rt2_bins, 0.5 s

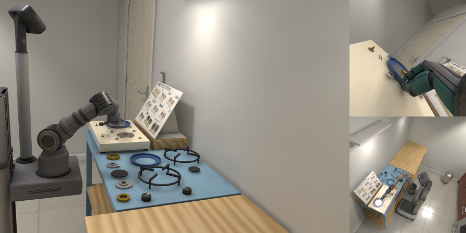R 417 399 72, 16 52 -84, 29 79 54, 1, tips 13 35 102, 18 48 105, 3 48 104. Base. Camera 51 -1404 605, 37 90 -24, 93 -36 7

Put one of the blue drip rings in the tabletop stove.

0 128 128 128 128 128 128 180 128 116 130 128 135 128 128 135 129 128 128 128
